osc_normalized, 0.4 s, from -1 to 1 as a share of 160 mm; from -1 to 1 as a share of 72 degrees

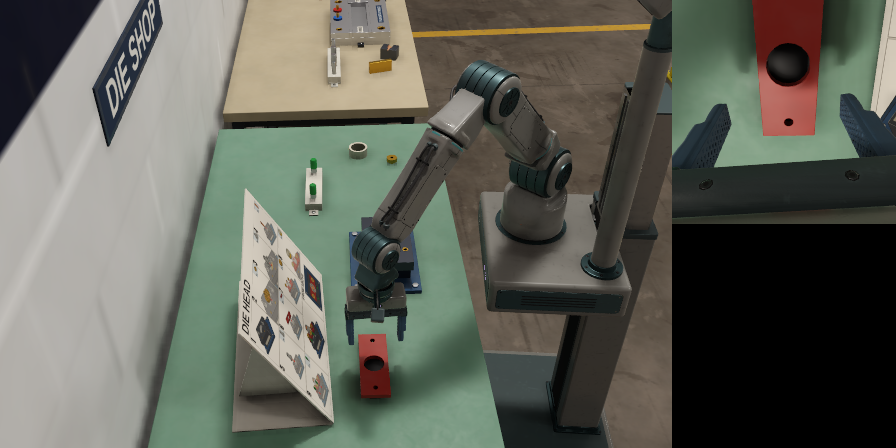R 410 399 77, 0 0 -100, 99 17 0, 88. Base. Camera 365 1414 1155, 9 -78 -62, -100 -9 -3

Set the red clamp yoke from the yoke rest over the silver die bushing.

[0.005, 0.132, -0.156, 0.002, 0.004, -0.046, -0.60, 0.000, 0.000, 0.000]
